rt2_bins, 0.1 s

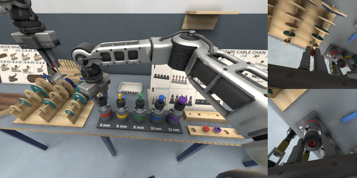R 420 69 151, 0 0 -100, 78 -63 0, 41. L 547 244 287, 0 0 -100, -8 -100 0, 10. Base. Camera 122 -18 463, 73 -16 -66, -21 -98 0

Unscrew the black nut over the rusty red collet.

0 128 128 128 128 128 128 130 128 128 128 128 128 128 255 128 128 128
